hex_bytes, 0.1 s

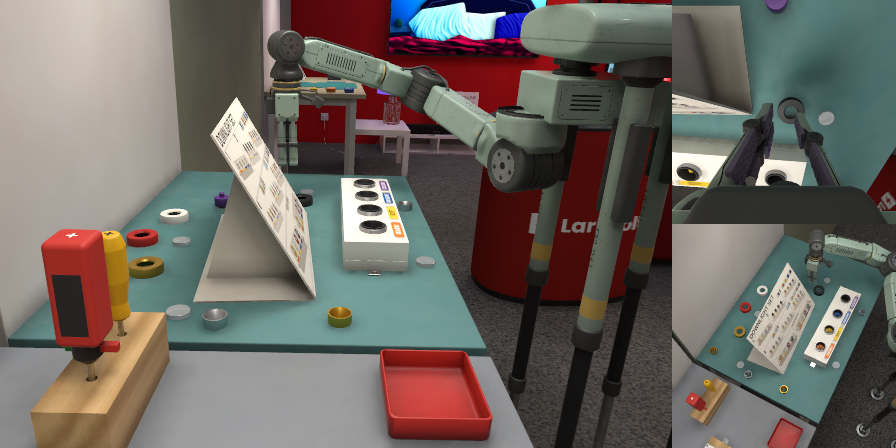R -106 291 1267, 1 100 -1, -9 1 100, 27. Base. Camera 413, 1 34 94, 100 -3 0

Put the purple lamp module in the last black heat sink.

92880A83D8038047DAC5E800800800
